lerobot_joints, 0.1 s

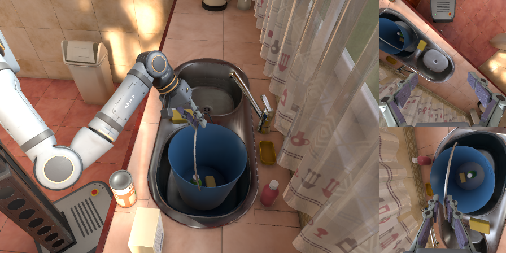R joints 2 45 117 18 -96 -29, 491 -432 1127, 37 -40 -84, -56 62 -54, 16. L joints 109 -22 5 8 -113 24, 608 -19 1424, 0 0 -100, 0 100 0, 106. Torso joints 913. Camera 146 -854 1708, 40 54 -74, 80 -60 0
{"right_j1.pos": 1.6, "right_j2.pos": 44.6, "right_j3.pos": 117.4, "right_j4.pos": 18.3, "right_j5.pos": -95.6, "right_j6.pos": -29.2, "right_grip.pos": 15, "left_j1.pos": 109.4, "left_j2.pos": -22.1, "left_j3.pos": 5.1, "left_j4.pos": 7.7, "left_j5.pos": -113.0, "left_j6.pos": 24.1, "left_grip.pos": 100, "t1.pos": 913.0}

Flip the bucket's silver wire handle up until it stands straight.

{"right_j1.pos": 5.9, "right_j2.pos": 45.4, "right_j3.pos": 110.9, "right_j4.pos": 22.2, "right_j5.pos": -93.7, "right_j6.pos": -32.7, "right_grip.pos": 15, "left_j1.pos": 108.7, "left_j2.pos": -22.2, "left_j3.pos": 6.3, "left_j4.pos": 7.5, "left_j5.pos": -113.6, "left_j6.pos": 24.2, "left_grip.pos": 100, "t1.pos": 913.0}
